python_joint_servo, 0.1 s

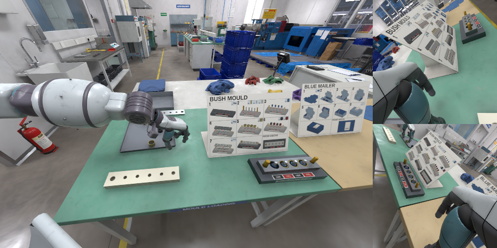R joints 114 63 -74 58 118 -88 -74, 776 -586 1034, 0 1 -100, 35 94 1, 45, tips 21 13 153, 21 103 155, 9 54 93. L joints 133 78 -113 137 62 -49 36, 556 244 938, 2 1 -100, -85 53 -1, 35, tips 21 -20 153, 22 -96 155, 9 -55 92. Torso joints 413. Base. Head 26 39. Camera 221 37 1375, 70 33 -64, 43 -90 0
right.servo_j([1.983, 1.100, -1.294, 1.011, 2.063, -1.534, -1.287])
right.gripper.move(0.045)
right.move_thumb(0.021, 0.013, 0.153)
right.move_index(0.021, 0.103, 0.155)
right.move_middle(0.009, 0.054, 0.093)
left.servo_j([2.313, 1.370, -1.974, 2.389, 1.089, -0.855, 0.628])
left.gripper.move(0.035)
left.move_thumb(0.021, -0.020, 0.153)
left.move_index(0.022, -0.096, 0.155)
left.move_middle(0.009, -0.055, 0.092)
torso.move(0.413)
base.move(0.000, 0.000, 0.000)
head.move(0.447, 0.689)

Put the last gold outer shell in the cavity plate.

right.servo_j([1.983, 1.100, -1.294, 1.011, 2.062, -1.534, -1.286])
left.servo_j([2.297, 1.495, -1.967, 2.331, 1.242, -0.804, 0.345])
